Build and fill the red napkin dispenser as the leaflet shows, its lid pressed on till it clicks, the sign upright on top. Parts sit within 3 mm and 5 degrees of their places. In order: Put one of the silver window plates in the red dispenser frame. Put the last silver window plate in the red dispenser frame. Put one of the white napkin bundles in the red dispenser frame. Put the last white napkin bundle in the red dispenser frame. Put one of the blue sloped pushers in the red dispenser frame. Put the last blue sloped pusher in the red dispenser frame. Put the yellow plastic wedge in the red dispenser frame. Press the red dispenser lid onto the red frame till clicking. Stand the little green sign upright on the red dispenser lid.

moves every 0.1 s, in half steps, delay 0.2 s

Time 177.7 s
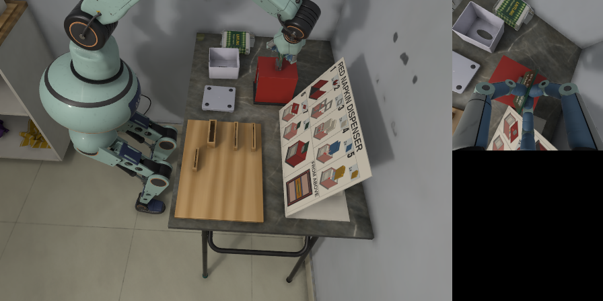C555 R558671476503582557600498497002t500490632i507505632m494505632e478582454

R499504502
R500504500
R501504498
hold
R500504500
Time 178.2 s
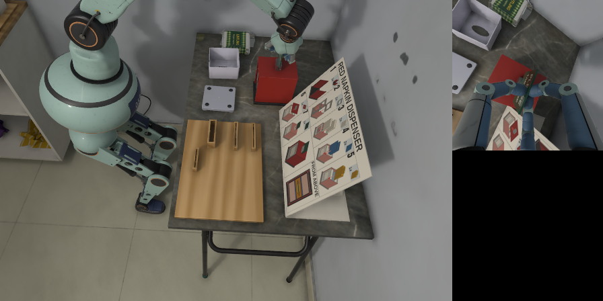C555 R557672477507583555600495496002t500490632i507505632m494505632e477581454

hold
R500504500
hold
R500502500
R500502500
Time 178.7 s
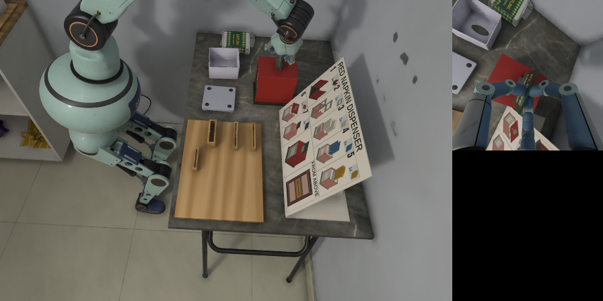C555 R557673476506583555600495496002t500490632i507505632m494505632e477581454

R500504500
R500504500
R500504500
hold
hold
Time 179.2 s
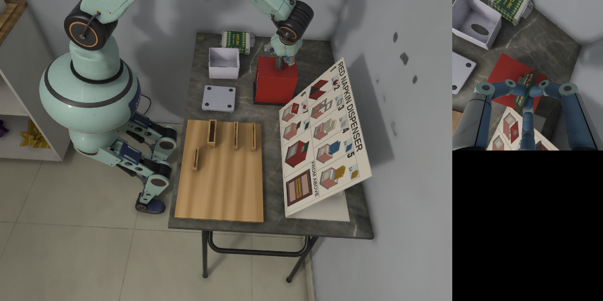C555 R557674476507583555600495496002t500490632i507505632m494505632e478581454

hold
R500504500
R500510500501500498500
R500514500
R500512500
hold
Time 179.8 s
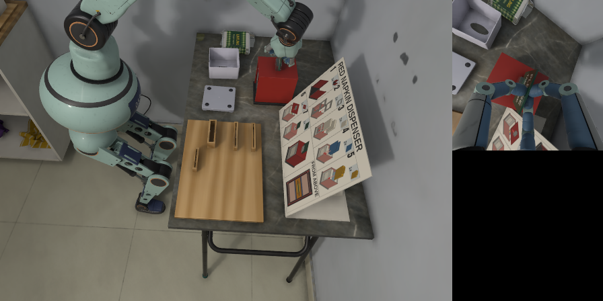C555 R558676476507583555600494496002t500490632i507505632m494505632e478582454

hold
Rt500503498m503497497
Rt500501499i499499499m501499499
Rt500499500i501501500m499501500
Rt500497500i503502500m497502500
Rt500495500i505503500m495503500
Rt500483500i515508500m484508500
Rt500482500i517509501m482509500
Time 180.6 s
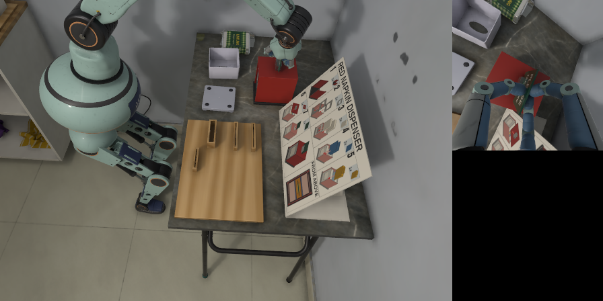C555 R558677476507583556600494496007t500487632i509507632m492507632e478582454

hold
Rt500495500
Rt500499501
Rt500500501
Ri501500500
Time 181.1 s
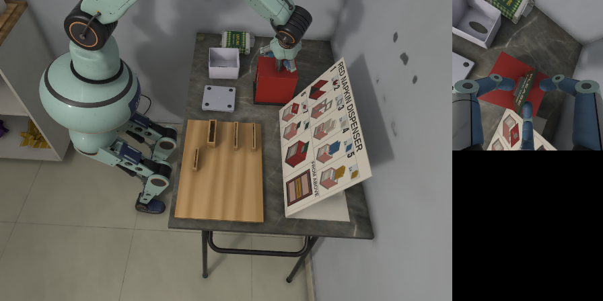C555 R558677477507583556600494496045t500469633i526516633m474515632e478582454

hold
Rt500500499
hold
R500494500
R500488500
R500484500
R500480500
R500470500498500499500
R497462497497502497500
